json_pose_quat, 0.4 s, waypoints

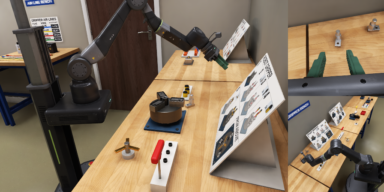R 817 73 132, 67 -24 -70, -35 -94 -1, 42. Base. Camera 459 -1055 495, -7 91 -41, 100 4 -8
{"arm": {"position": [0.817, 0.073, 0.132], "rotation": [0.063, 0.907, -0.165, 0.381], "gripper": 0.042}, "base": [0.000, 0.000, 0.000]}

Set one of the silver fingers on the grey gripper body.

{"arm": {"position": [0.903, 0.039, 0.100], "rotation": [0.081, 0.904, -0.213, 0.363]}}
